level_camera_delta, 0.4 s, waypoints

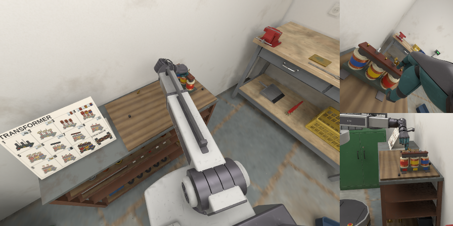R 85 669 768, 25 95 16, 80 -30 52, 41, tips 14 5 121, 13 86 122, 7 36 87, -8 31 78, -18 32 70. Base. Camera 837, 0 82 57, 100 0 0

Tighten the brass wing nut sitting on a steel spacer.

R506490500500499500489t501510486i503494485m500500500r500500499l500500500 B500500500
